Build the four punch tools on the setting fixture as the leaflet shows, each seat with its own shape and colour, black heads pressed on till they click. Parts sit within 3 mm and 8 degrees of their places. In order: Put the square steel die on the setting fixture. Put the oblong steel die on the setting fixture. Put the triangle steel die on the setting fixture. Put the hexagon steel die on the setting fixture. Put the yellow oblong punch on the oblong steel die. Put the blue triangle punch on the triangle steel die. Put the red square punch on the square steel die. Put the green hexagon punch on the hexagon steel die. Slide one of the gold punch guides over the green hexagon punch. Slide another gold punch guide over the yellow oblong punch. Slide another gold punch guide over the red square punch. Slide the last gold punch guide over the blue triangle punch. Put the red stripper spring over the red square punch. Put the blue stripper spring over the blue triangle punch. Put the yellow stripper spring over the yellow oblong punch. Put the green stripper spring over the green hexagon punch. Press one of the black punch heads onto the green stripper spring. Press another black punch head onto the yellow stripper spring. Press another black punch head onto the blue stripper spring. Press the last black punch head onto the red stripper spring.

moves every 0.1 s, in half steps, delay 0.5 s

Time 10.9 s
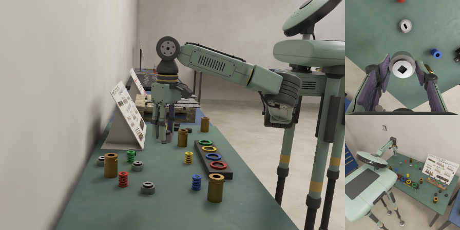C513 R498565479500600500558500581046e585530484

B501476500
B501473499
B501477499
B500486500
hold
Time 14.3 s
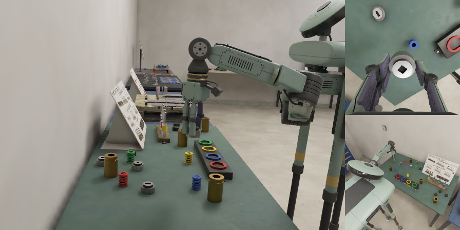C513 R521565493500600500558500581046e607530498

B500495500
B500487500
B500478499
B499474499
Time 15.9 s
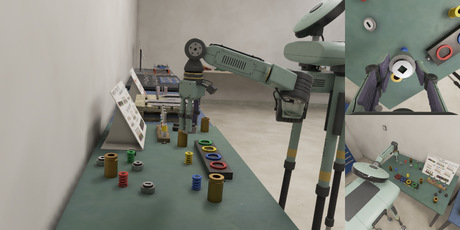C513 R519565505500600500559500581046e605530511

B531499500
B526499500
hold
hold
hold
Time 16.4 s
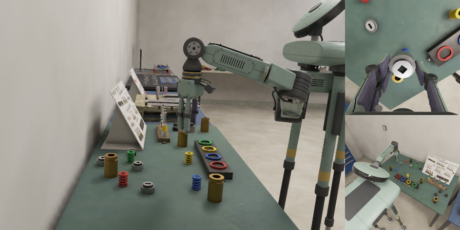C513 R516564505499600500558501581046e603530511

hold
hold
hold
hold
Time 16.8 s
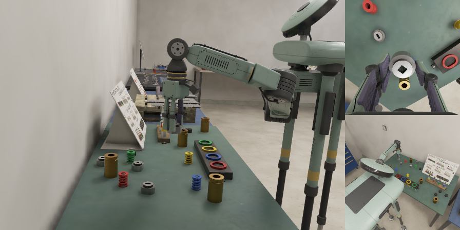C513 R506565505501600500559500581046e592530510

B505500500
B517500500
B528500500
B530500500
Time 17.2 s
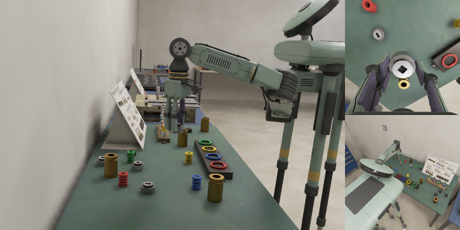C513 R507565505500600500559500581046e594530510

B519500500
hold
hold
hold
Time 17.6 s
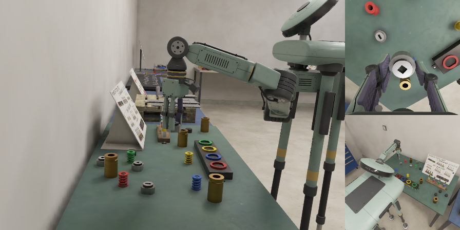C513 R503564504499600500558501581046e591530510

hold
hold
hold
B500499500
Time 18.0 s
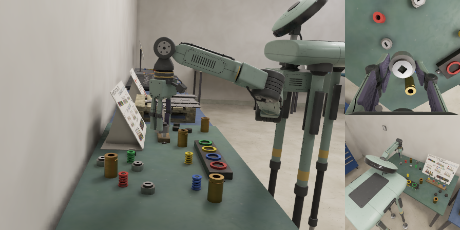C513 R496565504500600500559500581046e582530509

B500493500
B500484500
B500476500
B500474500
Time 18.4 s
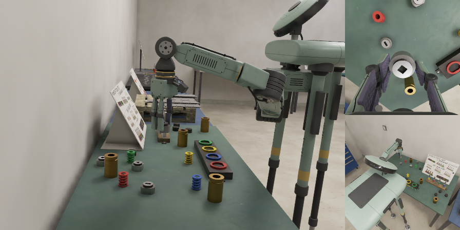C513 R496565504500600500559500581046e582530509

B500477500
B500486500
hold
hold
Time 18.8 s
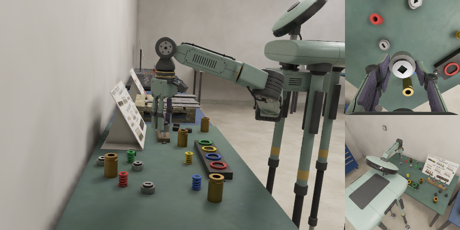C513 R496565508500600500558500581046e582530513

hold
hold
hold
hold
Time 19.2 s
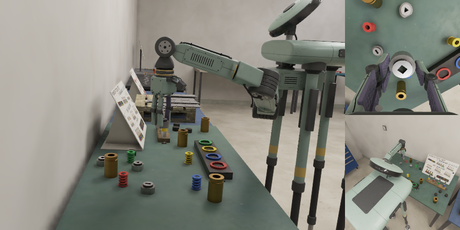C513 R495565517500600499559500581046e582530522

hold
B497500500
B486500500
B475500501
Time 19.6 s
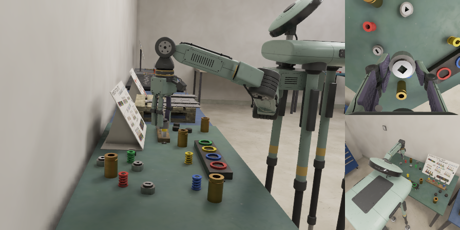C513 R495565516500600500559500581046e582530522

B472500501
B482500500
hold
hold
hold
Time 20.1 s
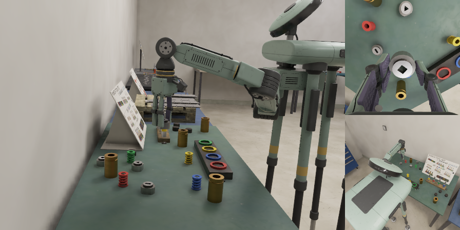C513 R497566516501600500559500581046e584530522

hold
hold
hold
B500499500
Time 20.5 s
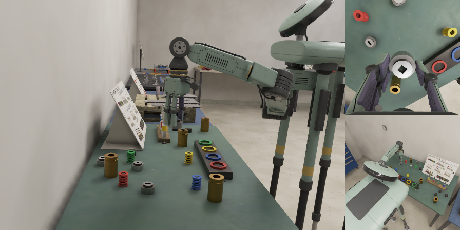C513 R506565517500600500558500581046e593530523

B500493500
B500484500
B499477500
B499474501
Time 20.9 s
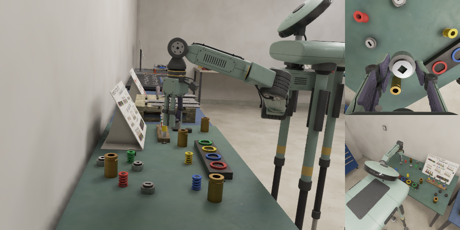C513 R505565517500600500558500581046e592530523

B500478501
B500487500
hold
hold
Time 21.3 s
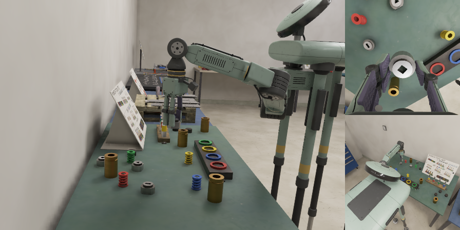C513 R505565521500600500558500581046e591530526

hold
hold
hold
hold
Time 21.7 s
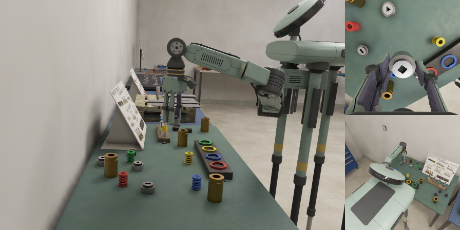C513 R505565530500600500558500581046e591530535

hold
B504500500
B515500499
B526499499
